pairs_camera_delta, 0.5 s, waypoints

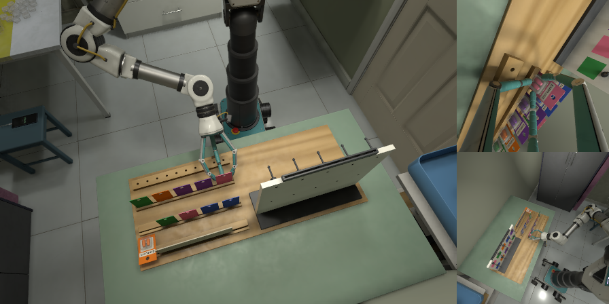R -20 74 912, 23 93 28, 16 24 -96, 30, tips 0 -9 200, 25 14 200, -23 13 200. Base. Camera 889, -4 -44 -90

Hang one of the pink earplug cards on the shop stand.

position x=+0 y=-5 z=-10 grip=-7 thumb thumb_x=+0 thumb_y=+0 thumb_z=+0 index index_x=-3 index_y=-1 index_z=+0 middle middle_x=+5 middle_y=-3 middle_z=+0 | base forward=+0 left=+0 turn_left=+0.0
